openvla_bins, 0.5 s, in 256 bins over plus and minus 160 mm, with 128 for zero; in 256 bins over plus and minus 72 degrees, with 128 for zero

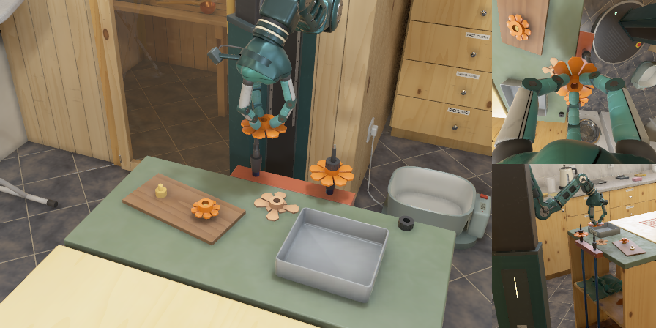R 31 -86 1076, -1 82 57, 69 -41 60, 22, tips 0 -17 151, 16 9 152, -19 11 152. Base. Camera 1576, 1 -82 -57

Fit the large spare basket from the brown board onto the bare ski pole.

121 141 166 128 132 131 11 128 128 128 128 128 128 128 128 128 128 128 128
